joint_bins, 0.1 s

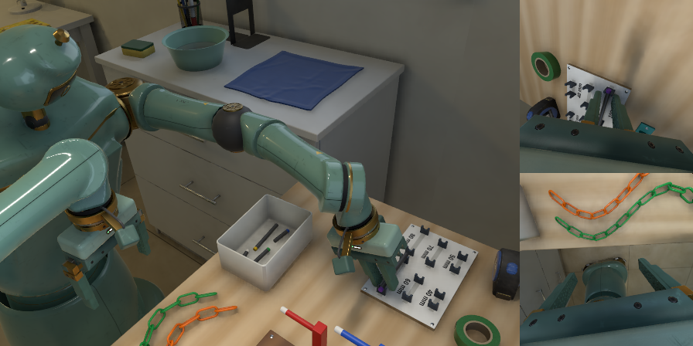R joints 140 35 -87 122 -103 115 -130, 462 -112 864, 0 0 -100, 0 -100 0, 110. L joints 120 1 -85 31 100 -96 -38, 828 117 789, 37 10 -92, -92 16 -35, 19. Torso joints 58. Camera 924 -395 1402, -43 68 -60, 87 49 -7

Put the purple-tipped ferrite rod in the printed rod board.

128 128 128 128 128 128 128 255 129 130 128 132 129 126 131 45 128
